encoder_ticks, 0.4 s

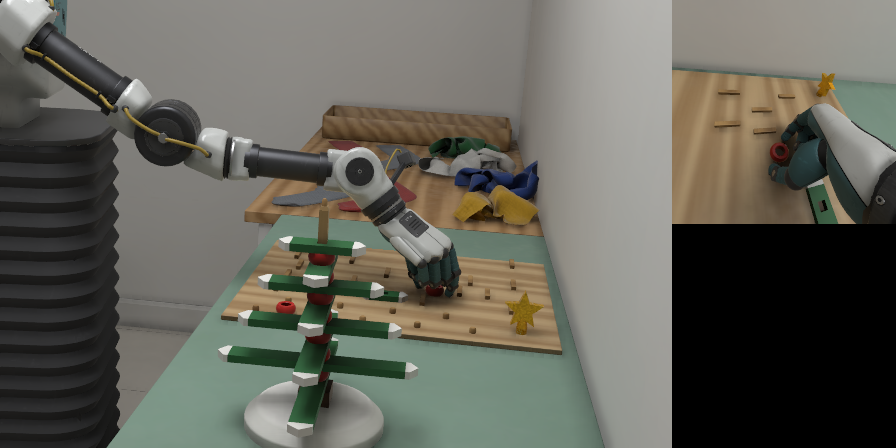R joints 53 1 37 -13 -46 53, 733 -259 24, 22 26 -94, 76 -65 0, 24, tips 15 20 124, 15 73 125, 6 43 74, -10 41 66, -21 39 60. Torso joints 304. Base. Camera 507 -1669 513, 4 96 -27, 100 -3 5
2654,2059,2463,1895,1522,2646,24,15,20,124,15,73,125,6,43,74,-10,41,66,-21,39,60,304,0,0,2048

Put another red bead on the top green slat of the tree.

2653,2059,2464,1895,1522,2645,16,15,25,124,15,68,125,6,44,74,-10,41,66,-21,39,60,304,0,0,2048
